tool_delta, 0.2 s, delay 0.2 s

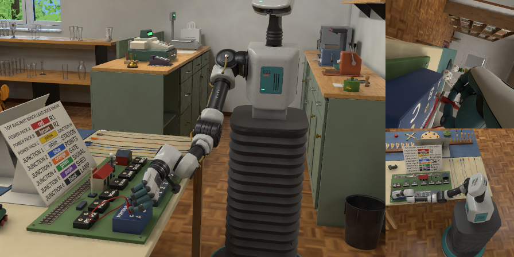R -179 572 1208, -82 45 -37, 41 0 -91, 0, tips 18 35 106, 19 55 108, 7 45 62, -10 43 56, -22 42 51. Base. Camera 1416, 1 26 96, 100 -2 0

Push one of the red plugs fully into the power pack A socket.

R508502496500500500499t502516492i504484489m500500500r500500500l500500500 B500500500
